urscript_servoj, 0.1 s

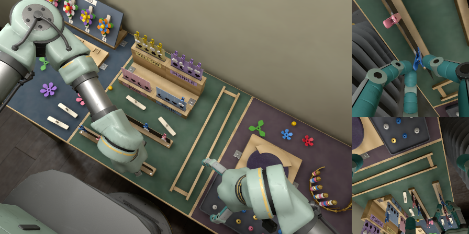R joints 78 59 -75 136 -126 105 94, 365 -219 199, 6 17 -98, -62 78 9, 135, tips 0 -76 146, 65 37 147, -65 38 146. L joints 91 13 -115 128 -130 83 94, 315 29 87, 0 0 -100, 100 0 0, 12, tips 0 27 147, 6 -2 148, -7 -4 148. Torso joints 413. Base. Camera 224 -139 897, 32 16 -93, 51 -86 3
servoj([1.3593, 1.0370, -1.3162, 2.3708, -2.1982, 1.8392, 1.6397]) # right
rq_move(13) # right
set_thumb([0.000, -0.076, 0.146]) # right
set_index([0.065, 0.037, 0.147]) # right
set_middle([-0.065, 0.038, 0.146]) # right
servoj([1.5828, 0.2289, -2.0121, 2.2283, -2.2625, 1.4518, 1.6331]) # left
rq_move(234) # left
set_thumb([0.000, 0.027, 0.147]) # left
set_index([0.006, -0.002, 0.148]) # left
set_middle([-0.007, -0.004, 0.148]) # left
set_torso([0.413])
set_base([0.000, 0.000, 0.0000])

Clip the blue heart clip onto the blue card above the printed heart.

rq_move(12) # right
set_middle([-0.066, 0.038, 0.146]) # right
servoj([1.5829, 0.2287, -2.0121, 2.2290, -2.2629, 1.4520, 1.6339]) # left
rq_move(255) # left
set_thumb([0.000, 0.024, 0.146]) # left
set_index([0.001, -0.001, 0.145]) # left
set_middle([-0.003, -0.001, 0.145]) # left
set_base([0.000, 0.000, -0.0001])
